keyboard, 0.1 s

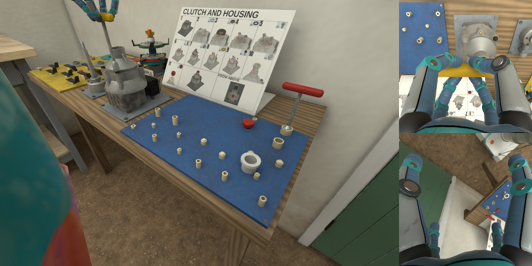R 394 -212 -61, 0 100 0, -68 0 73, 126, tips 0 -73 123, 72 0 123, 0 72 123, -72 0 123. L -225 29 477, 0 100 1, -99 0 -12, 18, tips 0 15 122, 16 0 122, 0 -17 122, -16 0 122. Base. Head 47 37. Camera 1089, 0 61 79, 100 0 0

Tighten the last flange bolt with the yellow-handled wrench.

L> f1 s1 x15
